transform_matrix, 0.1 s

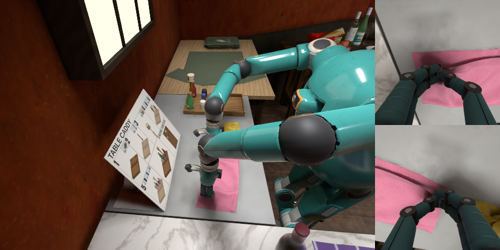R 479 21 29, -1 0 -100, 33 -94 -1, 0, tips 0 -3 146, 12 4 146, -12 4 148. L 489 238 28, 0 0 -100, -20 -98 0, 0, tips 0 10 144, 12 -3 146, -12 -2 146. Base. Camera 484 719 711, 11 -78 -61, -99 -11 -4
right matrix: 0.944 0.329 -0.013 0.479 0.329 -0.944 0.004 0.021 -0.011 -0.008 -1.000 0.029; gripper: 0.000; thumb: 0.000 -0.003 0.146; index: 0.012 0.004 0.146; middle: -0.012 0.004 0.148
left matrix: 0.979 -0.203 -0.003 0.489 -0.203 -0.979 -0.003 0.238 -0.002 0.003 -1.000 0.028; gripper: 0.000; thumb: 0.000 0.010 0.144; index: 0.012 -0.003 0.146; middle: -0.012 -0.002 0.146
base: 0.000 0.000 0.000

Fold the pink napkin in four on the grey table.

right matrix: 0.951 0.308 -0.012 0.481 0.308 -0.951 0.004 0.018 -0.011 -0.007 -1.000 0.023; thumb: 0.000 0.013 0.137; index: 0.012 -0.007 0.141; middle: -0.012 -0.010 0.140
left matrix: 0.979 -0.203 0.001 0.492 -0.203 -0.979 -0.003 0.235 0.002 0.003 -1.000 0.024; thumb: 0.000 -0.003 0.139; index: 0.012 0.007 0.141; middle: -0.012 0.007 0.141
